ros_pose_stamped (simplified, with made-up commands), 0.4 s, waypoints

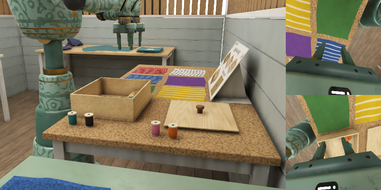R 382 61 1052, 2 0 -100, 100 1 2, 51. L 379 240 1051, 0 0 -100, -100 0 0, 51. Base. Camera 805 -1220 1202, -24 93 -29, 97 25 0
right_pose: {position: {x: 0.3817, y: 0.0607, z: 1.0523}, orientation: {x: 0.705, y: 0.709, z: 0.005, w: 0.006}}
right_gripper: {position: 0.0507}
left_pose: {position: {x: 0.3791, y: 0.2395, z: 1.0512}, orientation: {x: -0.709, y: 0.705, z: 0.001, w: 0.001}}
left_gripper: {position: 0.0507}
base: {forward: 0.0000, left: 0.0000, turn_left: 0.000}

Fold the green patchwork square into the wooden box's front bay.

right_pose: {position: {x: 0.3806, y: 0.0607, z: 0.9540}, orientation: {x: 0.706, y: 0.708, z: 0.005, w: 0.006}}
left_pose: {position: {x: 0.3785, y: 0.2395, z: 0.9527}, orientation: {x: -0.709, y: 0.705, z: 0.001, w: 0.001}}
base: {forward: -0.0001, left: -0.0002, turn_left: 0.000}
